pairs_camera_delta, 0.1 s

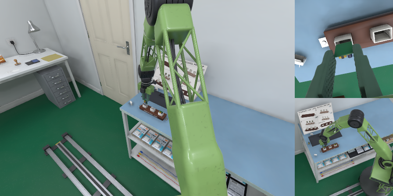R -12 18 1004, -1 78 62, 80 38 -46, 27. Head -9 39. Camera 1525, 0 -78 -63

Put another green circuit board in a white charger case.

position x=-1 y=+2 z=+2 rotation rx=+0.1 ry=+0.4 rz=+0.1 grip=-6
